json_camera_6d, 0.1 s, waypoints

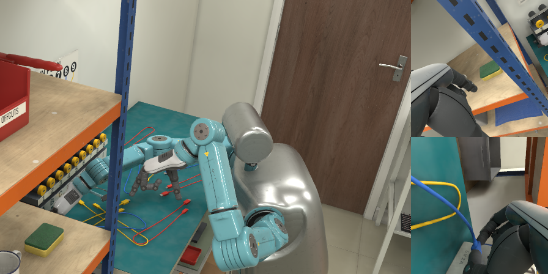R -509 261 1791, -74 50 45, -27 39 -88, 4, tips 19 33 107, 19 59 108, 6 45 63. L -127 145 1404, -14 88 46, 99 9 14, 72, tips 15 12 123, 16 -105 124, 6 -44 74. Base. Camera 1938, 14 -88 -46
{"right": {"position": [-0.509, 0.261, 1.791], "rotation": [0.612, 0.775, 0.157, -0.267, 0.390, -0.881], "gripper": 0.004, "thumb": [0.019, 0.033, 0.107], "index": [0.019, 0.059, 0.108], "middle": [0.006, 0.045, 0.063]}, "left": {"position": [-0.127, 0.145, 1.404], "rotation": [-0.081, -0.470, 0.879, 0.986, 0.091, 0.139], "gripper": 0.072, "thumb": [0.015, 0.012, 0.123], "index": [0.016, -0.105, 0.124], "middle": [0.006, -0.044, 0.074]}, "base": [0.000, 0.000, 0.000]}

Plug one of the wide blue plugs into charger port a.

{"right": {"position": [-0.511, 0.261, 1.792], "rotation": [0.609, 0.779, 0.150, -0.266, 0.379, -0.886], "gripper": 0.001, "thumb": [0.020, 0.052, 0.095], "index": [0.022, 0.040, 0.095], "middle": [0.006, 0.045, 0.063]}, "left": {"position": [-0.127, 0.145, 1.404], "rotation": [-0.080, -0.470, 0.879, 0.987, 0.088, 0.137], "gripper": 0.072, "thumb": [0.015, 0.012, 0.123], "index": [0.016, -0.106, 0.124], "middle": [0.006, -0.044, 0.074]}, "base": [0.000, 0.000, 0.000]}
